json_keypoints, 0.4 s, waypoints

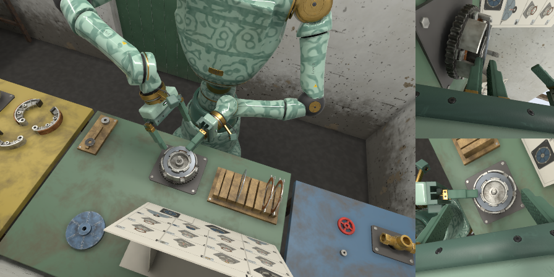R 496 -34 191, 12 46 -88, 97 -25 0, 110. L 469 9 73, 90 -39 -20, 19 -6 98, 9. Base. Camera 884 122 807, -54 -8 -84, -29 95 10
{"right": {"points": [481.8, -89.4, 296.1, 433.4, -17.5, 190.6, 559.2, -50.1, 190.8]}, "left": {"points": [361.3, 56.0, 97.2, 471.9, 8.1, 87.4, 466.3, 10.0, 58.9]}, "base": [0.0, 0.0, 0.000]}

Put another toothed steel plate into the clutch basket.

{"right": {"points": [482.2, -89.3, 296.0, 433.8, -17.5, 190.6, 559.6, -50.0, 190.8]}, "left": {"points": [334.7, 84.6, 116.9, 444.9, 37.5, 100.9, 438.8, 42.2, 72.3]}, "base": [0.1, 0.0, 0.000]}
